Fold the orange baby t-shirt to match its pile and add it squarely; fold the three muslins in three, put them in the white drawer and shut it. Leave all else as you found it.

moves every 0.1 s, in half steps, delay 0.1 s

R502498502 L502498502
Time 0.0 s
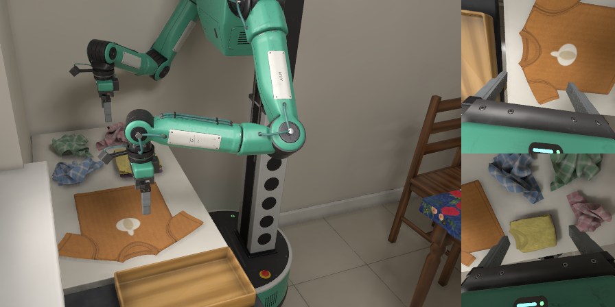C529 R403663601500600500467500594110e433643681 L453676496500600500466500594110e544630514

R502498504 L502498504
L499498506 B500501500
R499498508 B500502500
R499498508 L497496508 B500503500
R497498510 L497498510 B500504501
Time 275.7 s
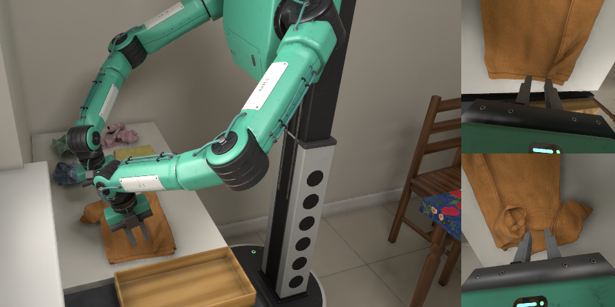C529 R421700530525596509411526462024e424608608 L452701484525597508589474538024e513607440

hold
R490490499497500506500 L488490497499500506500
R478484497495500511503 L473482491497500512500
R464480494492500519500 L457480485494500517500
R459484493491500523500 L452482482491500523500
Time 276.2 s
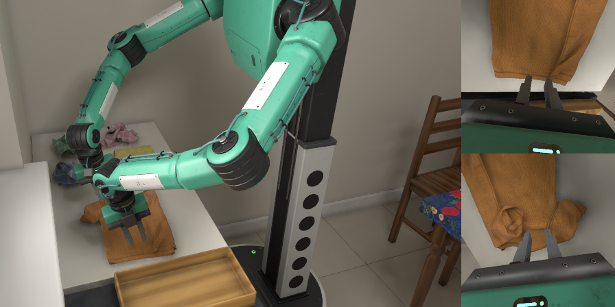C529 R418698529521598507410522462027e423606609 L449699482521598508590478538024e513606439

R457488491491500525500 L450488482491500525500e493488495
R459494489491500525500 L451496484491500525500
R463508492492500517500 L455508485494500517500
R468522494495500507500 L463520488497500508500
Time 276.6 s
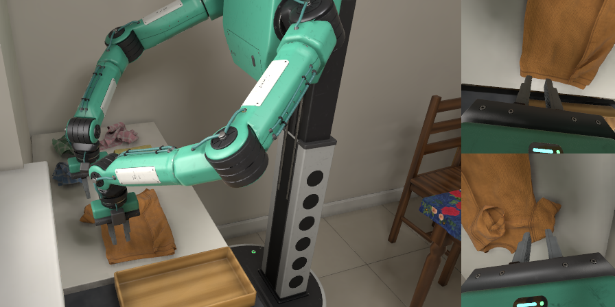C529 R409696527503600501408504461027e421604610 L439697478504600502592496539024e512604438

R476530497 L475528493
R486528496e513510475 L482526498
R494516499 L492514497
R500504502500500502500
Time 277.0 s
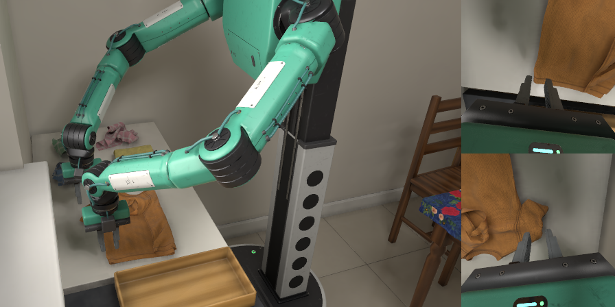C529 R404702526501600500408500461027e423606608 L433703476501600500592499539024e509606442

L504498502
R502498502
hold
hold
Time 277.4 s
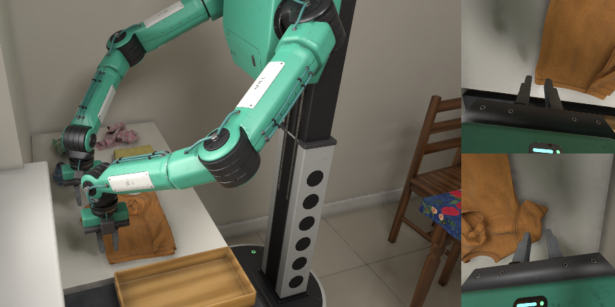C529 R403703526500600500408500461027e423606607 L432703476500600500592499539024e509607442

R502512502 L502512502
R502526504 L504526502500500502500
R504532504 L504534504
R502530504 L504530502
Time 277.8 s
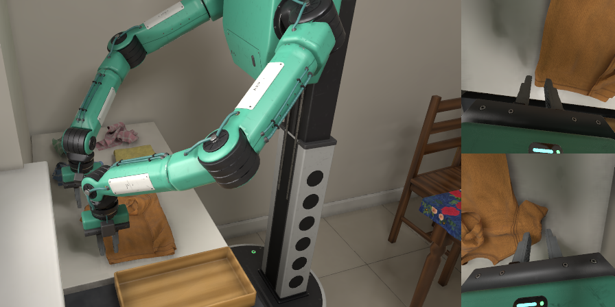C529 R403706526500600500408500461027e424607606 L432706476500600500592500539024e509608443

R502518502 L502518502
L504504502498500500500
R502498502500500500500
hold
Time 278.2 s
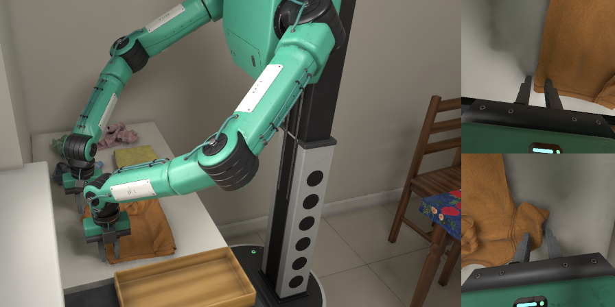C529 R403710526500600500408500461027e426610605 L433711476500600500592500539024e509610445

hold
L500500502
R502500502 L500502502
R502504502 L502504502
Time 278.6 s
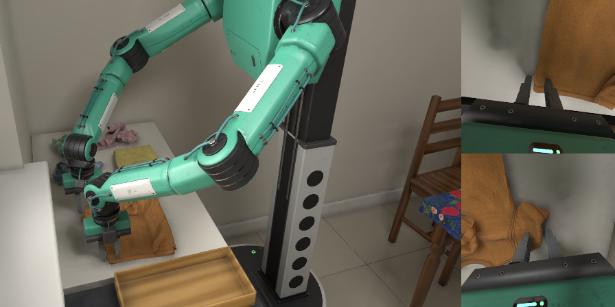C529 R403710526500600500408500461027e426610605 L433711476500600500592500539024e509610445

R502504502
R502504502 L502504502
R502504502 L502504502
R502504500
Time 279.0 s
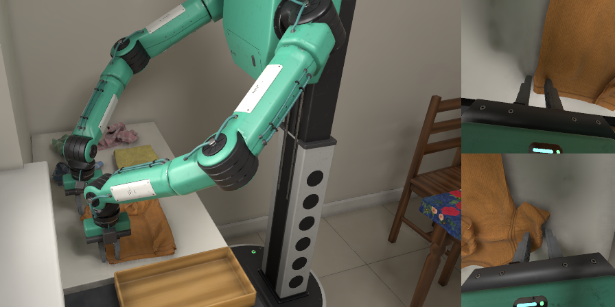C529 R403712527500600500408500461027e426610604 L433711476500600500592500539024e508611446

R500504500
R500504502500500500494 L502504500500500500494
hold
hold
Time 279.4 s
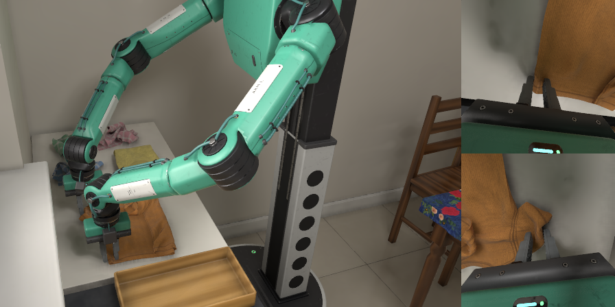C529 R404712526500600500408500461021e427611604 L433711477500600500592500539018e508611446

hold
R500504502500500500490 L500504500500500502492
R500504502500500500490
R500502504500500502503
hold
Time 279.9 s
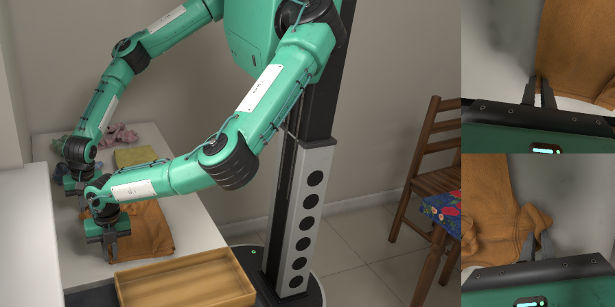C529 R404712526501600500408501461011e427611603 L433711477500600500592500539010e509611446

R500504502500500500497 L502502500500500500497
R500504502 L502502500500500500497
hold
hold
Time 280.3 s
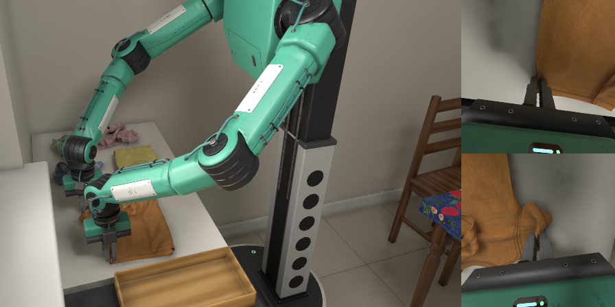C529 R404712526501600500408501461007e427611603 L433711477500600500592500539006e509611446

R500504504500500502495 L502504500500500500495
hold
R500502504
hold
R500504504
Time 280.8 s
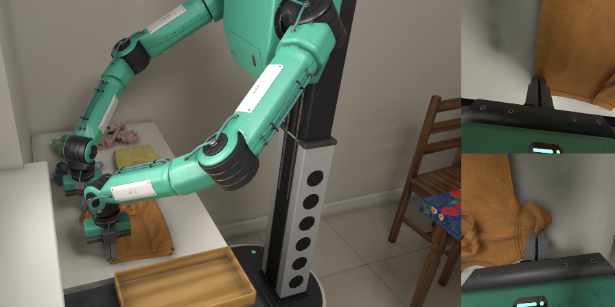C529 R403712526500600500408500461002e427611604 L433711476500600500592500539002e509611446

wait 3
R502494504500502502500 L502496500498500502500
R504482504 L502490500498500504500
R505466507500500504500 L502480502497500506500
R511454507499500508500 L505472505497500506500
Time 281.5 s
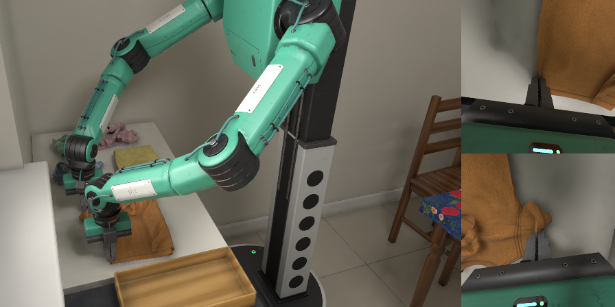C529 R404711526499600500408499461002e426610605 L433711476499600499592501539002e509610445

R519452512497500510500 L509468505497500508500
R525454511495500509500 L513470506497500510500
R529460513497500510500 L517476506495500511500
R532466516497500512500e485480522 L519480506495500511500
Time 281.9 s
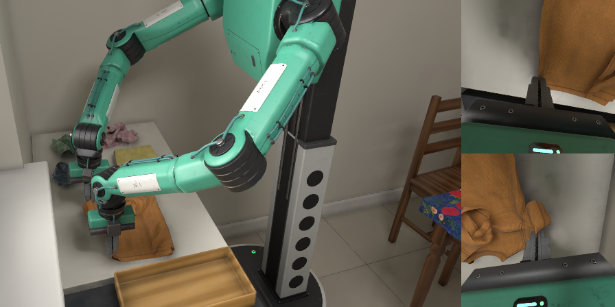C529 R407701528493600498408493461002e421605612 L434705477493600497592507539002e513608441

R536472516495500511500 L521486507497500512500
R540478517495500511500 L523490509497500512500
R544484517497500512500 L525494509495500511500
R544488519497500512500 L525494509494500513500
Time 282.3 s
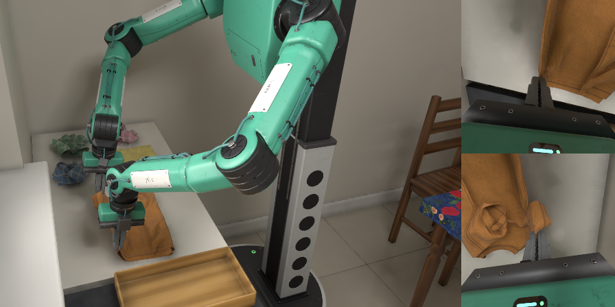C529 R414695531485599495409484462002e419602618 L439702478485599494591516538002e519607437

R544496519495500511500 L525498509494500513500
R544504517494500513500 L525502511496500514500
R544512517494500513500 L521508510496500514500
R542520517496500514500e510518499 L521512509494500513500
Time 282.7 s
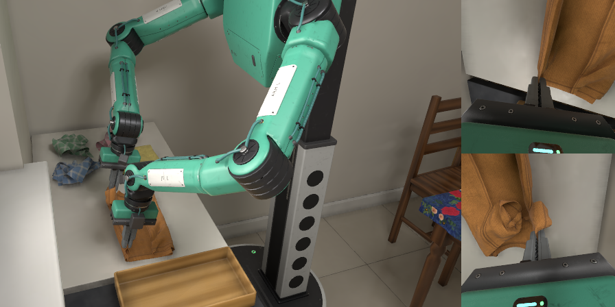C529 R423694534476597492411474463002e419604621 L444702480475596491589526538002e525608435

R539524515495500511500 L521516509495500511500
R537526512495500511500 L519516508495500511500
R531532514497500512500 L517518508496500514500
R527536511497500512500 L517520508496500514500
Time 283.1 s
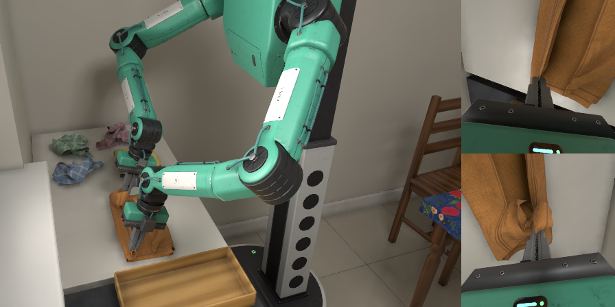C529 R432699537467594489414465464002e422608622 L448705481467594488586535537002e530611435

R519532508495500509500 L514518504497500510500
R515524506497500508500 L509512505497500506500e502508504
R507512505 L504506502498500504500
hold
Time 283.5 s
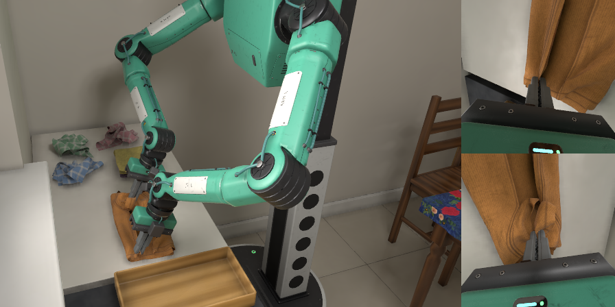C529 R436706538461591487416458464002e425614622 L450709482460591486583542536002e533614436

hold
L502498502
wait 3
R502498502498500502512 L504496502500500500510
R504496502 L506494503500500498500
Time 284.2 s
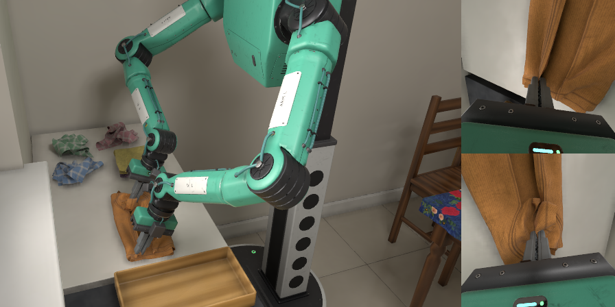C529 R436707539460591487416458464002e426615621 L450710482460590485583543536002e533614436

R504498502498500500500 L504494502
R504498502 L504496504
R509500507500500498500 L509498505
R519500510500500496500 L517498508500500496500
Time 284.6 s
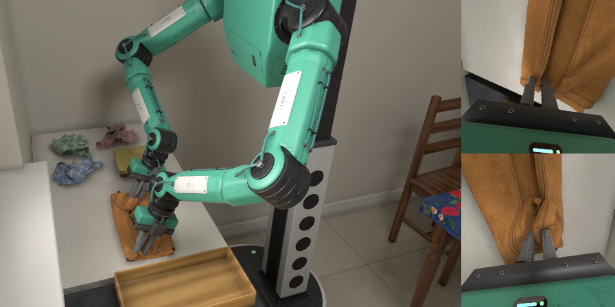C529 R437706539460591486417458465014e426615622 L451709482461591486584542536012e533613436

R525500511502500496500 L521498510502500496500
R525500511502500496500e500500496 L521498510502500496500
R525500509500500496500 L521500509502500496500
R523496509501500494503 L519496508501500494504
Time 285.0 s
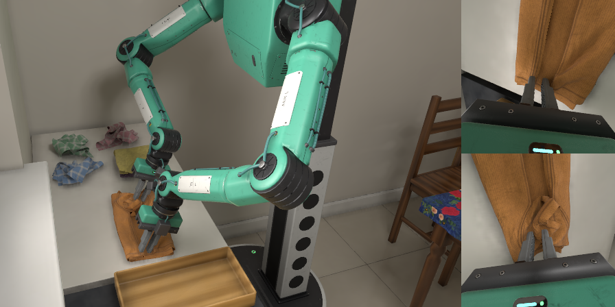C529 R441707540462592487415460464014e426616622 L455709484463592487584540536012e535613435

R516482514503500490500 L515480510503500490500
R508464517505500489505 L509462513504500486504
R502454516506500487500 L504454515506500485500
R502454516506500485503 L504452515506500485504
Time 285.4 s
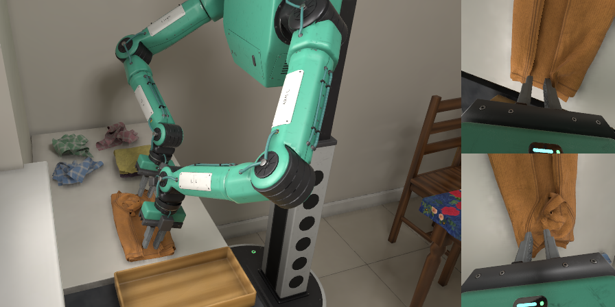C529 R444703543468594489413466464021e425614624 L458705485469594489587533537020e534611434

R502452516506500485500 L504452515506500485500
R502456514506500487500e480468514 L505456513504502486500
R503472510503500490500e485476506 L503470510
L502488504500500496500
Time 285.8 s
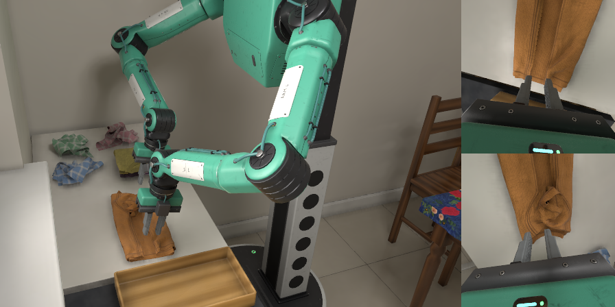C529 R445694545479597492410477462024e421607628 L459696488479598493590522538024e531606432

hold
hold
L502500502
hold
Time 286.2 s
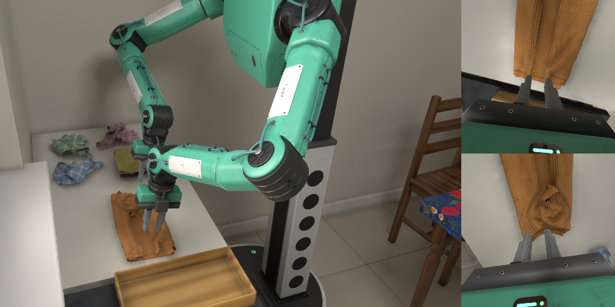C529 R445692546480598493410479462024e420606628 L459695488481598493590520538024e531606432

L502500502
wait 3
R496498500498506500500 L498498502500506500500
R492500497498514498500 L494498501500514498500e486488498
R487502492498524496500 L492496499498524496500
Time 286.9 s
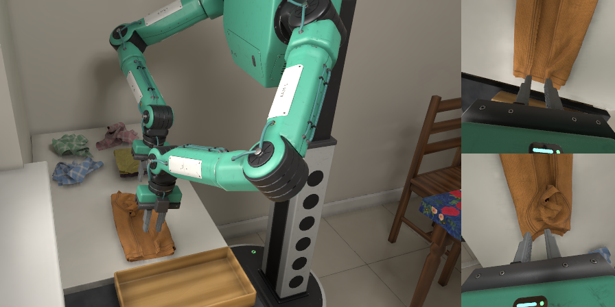C529 R444692546480598493409479464024e420606629 L458695488481598493591520536024e531606432

R483504490497530494497 L488496499497530494500
R483504490495532493500 L488496499497534492500
R483504490495534493500 L488496499499534492503
R483502488496534496500 L490496499499534494500
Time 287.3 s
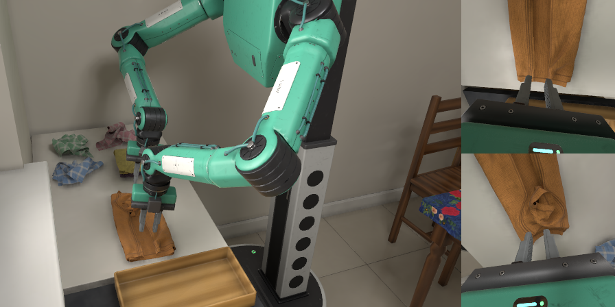C529 R441693544483598494403482483021e421609629 L456694488484599495597516517024e526603432

R485504488496534496500 L488496499499534494500
R485504488497532494500 L488496499499534494500
R483504490497532494497 L488496499497534492500
R483504490497534494497 L488496499497532492500
